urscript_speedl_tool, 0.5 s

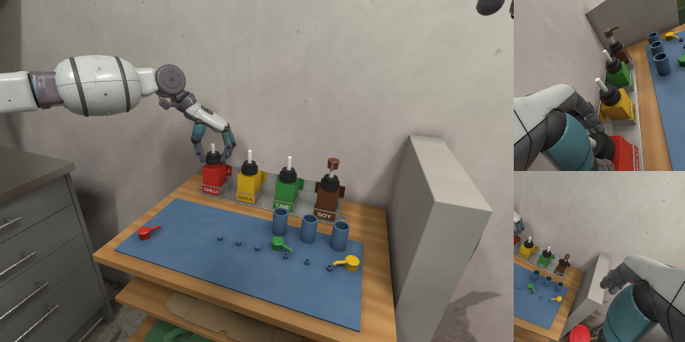R 174 -37 209, 0 100 0, 46 0 89, 119, tips 21 -14 152, 30 130 154, 6 130 155. L -127 345 795, 0 100 1, -99 0 -13, 41, tips 22 -25 153, 30 -87 155, 6 -87 154. Camera 472, 1 44 90, 100 -2 0

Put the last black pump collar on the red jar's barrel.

speedl(in_tool([0.000, 0.000, 0.000, 0.00, 0.00, 0.00]), a=5) # right
rq_move(0) # right
set_thumb([0.000, 0.000, 0.000]) # right
set_index([0.000, 0.000, 0.000]) # right
set_middle([0.000, 0.000, 0.000]) # right
speedl(in_tool([-0.002, 0.006, 0.002, 0.01, 0.00, 1.09]), a=5) # left
rq_move(199) # left
set_thumb([0.000, 0.000, 0.000]) # left
set_index([0.000, 0.000, 0.000]) # left
set_middle([0.000, 0.000, 0.000]) # left
